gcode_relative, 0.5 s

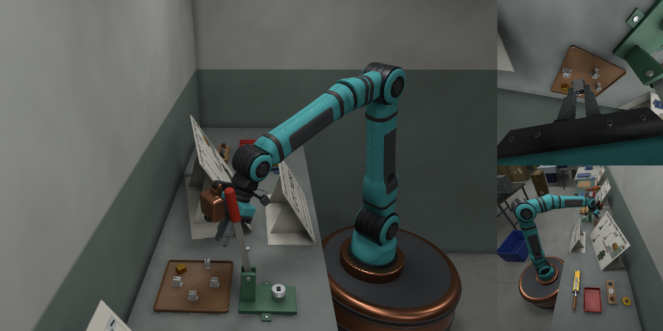R 653 441 110, 38 26 -89, -59 80 -2, 16. Base. Camera 599 1356 795, -2 -89 -45, -100 3 -1

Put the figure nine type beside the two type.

G91 G1 X-45.5 Y-116.4 Z58.2 A-6.6 B-3.0 C12.4 S8.9
